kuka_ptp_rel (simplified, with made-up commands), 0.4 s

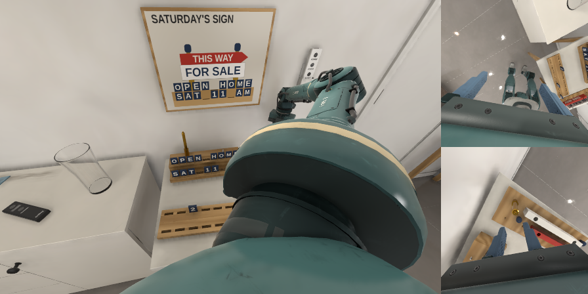R joints 39 100 -81 52 -56 65 -144, 169 -776 191, 0 0 -100, -100 4 0, 36. L joints 145 37 -113 98 -46 98 -124, 383 163 541, 0 0 -100, 0 -100 0, 110. Torso joints 472. Base. Head -58 40. Camera 74 -72 649, 41 -65 -64, -85 -53 0

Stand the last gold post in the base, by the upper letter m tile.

R: PTP_REL {A1 -0.14, A2 0.07, A3 -0.98, A4 -0.60, A5 0.86, A6 -0.57, A7 -1.78}
L: PTP_REL {A1 0.04, A2 0.01, A3 0.01, A4 0.05, A5 0.02, A6 0.00, A7 0.04}
